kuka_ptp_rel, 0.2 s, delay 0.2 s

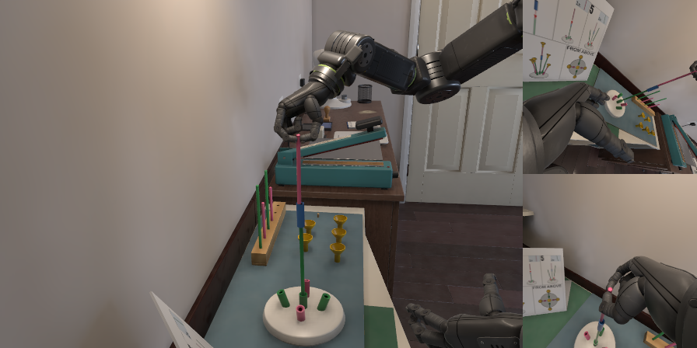R joints 20 52 -19 117 51 -61 56, 527 -223 319, 12 53 -84, 98 -17 3, 0, tips 15 29 90, 17 45 92, 6 38 54, -9 36 48, -18 35 44. L joints -9 10 -4 106 71 -66 35, 397 50 191, -22 -96 -15, -88 13 45, 81, tips 13 10 103, 18 -89 104, 3 -90 105, -11 -90 102, -24 -88 86. Torso joints 890. Base. Camera 678 455 533, -12 -93 -36, -99 15 -5

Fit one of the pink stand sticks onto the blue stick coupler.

R: PTP_REL {A1 -1.99, A2 0.06, A3 0.56, A4 -0.48, A5 0.34, A6 2.36, A7 -0.60}
